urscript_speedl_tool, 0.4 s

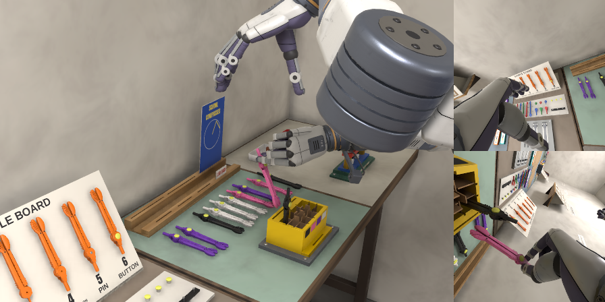R 99 449 1034, -85 31 43, -47 -6 -88, 0, tips 15 37 124, 16 56 127, 6 45 63, -10 42 57, -22 41 51. L 61 211 769, 0 100 0, 98 0 -18, 96, tips 15 12 123, 21 -106 124, 4 -106 125, -13 -107 122, -28 -104 102. Base. Camera 643, 1 39 92, 100 -4 0

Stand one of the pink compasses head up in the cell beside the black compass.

speedl(in_tool([0.010, -0.014, -0.127, 0.06, -0.65, -0.06]), a=5) # right
rq_move(255) # right
set_thumb([0.003, -0.002, 0.000]) # right
set_index([0.000, 0.000, 0.000]) # right
set_middle([0.000, 0.000, 0.000]) # right
set_ring([-0.002, 0.003, 0.000]) # right
set_little([0.000, 0.000, 0.000]) # right
speedl(in_tool([0.000, 0.000, 0.000, 0.00, 0.00, 0.00]), a=5) # left
rq_move(0) # left
set_thumb([0.000, 0.000, 0.000]) # left
set_index([0.000, 0.000, 0.000]) # left
set_middle([0.000, 0.000, 0.000]) # left
set_ring([0.000, 0.000, 0.000]) # left
set_little([0.000, 0.000, 0.000]) # left
set_base([0.000, 0.000, 0.000])
